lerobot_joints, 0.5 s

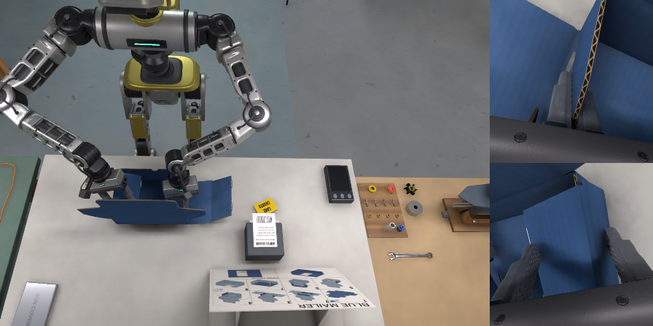R joints 67 41 -86 101 62 -55 68, 495 -95 73, 34 33 -88, 0 -94 -35, 68. L joints 72 27 -101 93 49 -72 88, 497 107 20, 37 9 -92, 18 -98 -3, 3. Torso joints 439. Base. Camera 937 195 1176, -47 10 -88, 4 100 9
{"right_j1.pos": 67.0, "right_j2.pos": 41.0, "right_j3.pos": -86.1, "right_j4.pos": 100.9, "right_j5.pos": 61.6, "right_j6.pos": -55.5, "right_j7.pos": 67.6, "right_grip.pos": 62, "left_j1.pos": 72.2, "left_j2.pos": 26.6, "left_j3.pos": -100.9, "left_j4.pos": 92.6, "left_j5.pos": 48.8, "left_j6.pos": -71.7, "left_j7.pos": 87.9, "left_grip.pos": 3, "t1.pos": 439.1, "forward.pos": 0.0, "left.pos": 0.0, "turn_left.pos": 0.0}

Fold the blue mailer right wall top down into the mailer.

{"right_j1.pos": 67.1, "right_j2.pos": 40.7, "right_j3.pos": -86.1, "right_j4.pos": 100.2, "right_j5.pos": 62.0, "right_j6.pos": -55.4, "right_j7.pos": 67.1, "right_grip.pos": 62, "left_j1.pos": 71.4, "left_j2.pos": 26.4, "left_j3.pos": -101.2, "left_j4.pos": 91.1, "left_j5.pos": 47.7, "left_j6.pos": -70.2, "left_j7.pos": 87.8, "left_grip.pos": 5, "t1.pos": 438.6, "forward.pos": 0.1, "left.pos": 0.0, "turn_left.pos": 0.0}
